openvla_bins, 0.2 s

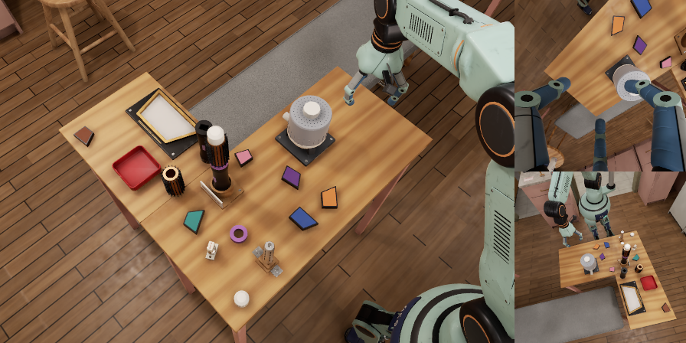R 250 -183 997, -1 46 89, -89 -40 20, 86, tips 0 -57 147, 42 24 147, -42 24 147. Base. Camera 1084, 2 -46 -89

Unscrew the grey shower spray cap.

107 124 136 127 164 198 122 128 132 128 123 125 128 133 125 128 128 128 128
